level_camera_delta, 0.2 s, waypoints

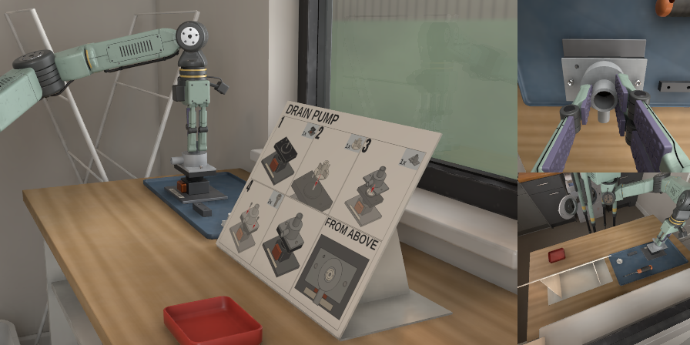R -151 270 1525, 0 100 0, 41 0 -91, 26. Base. Camera 403, 0 22 98, 100 0 0

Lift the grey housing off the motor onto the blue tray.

R500496500500500500474 B500500500
